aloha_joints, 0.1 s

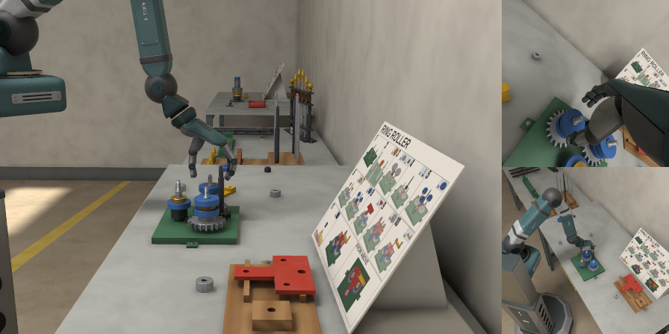R joints 50 43 129 -29 2, 369 -339 118, 1 2 -100, 62 -78 -1, 68, tips 15 5 124, 24 88 126, 6 88 125. Torso joints 769. Base. Camera -470 -1297 437, 69 68 -23, 70 -71 1
[0.867, 0.757, 2.248, -0.502, 0.036, 0.71, 0.015, 0.005, 0.124, 0.024, 0.088, 0.126, 0.006, 0.088, 0.125, 0.769, 0.000, 0.000, 0.000]

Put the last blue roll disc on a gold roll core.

[0.811, 0.661, 2.278, -0.434, 0.037, 0.71, 0.015, 0.005, 0.124, 0.023, 0.088, 0.126, 0.006, 0.088, 0.125, 0.769, 0.000, 0.000, 0.000]
